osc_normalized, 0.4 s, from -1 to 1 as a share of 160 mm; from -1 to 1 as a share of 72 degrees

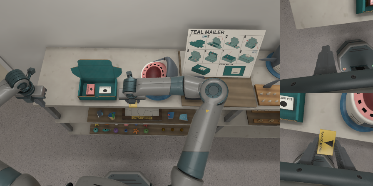R 568 -71 113, 17 -1 -99, 0 -100 1, 44. L 528 393 161, 0 0 -100, 1 -100 0, 0. Base. Camera 96 -105 1230, 42 0 -91, 0 -100 0

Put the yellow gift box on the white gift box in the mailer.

[0.377, 0.606, -0.019, 0.000, 0.000, 0.000, 0.35, 0.000, 0.000, 0.000, 0.000, 0.000, 0.000, 0.99, 0.000, 0.000, 0.000]
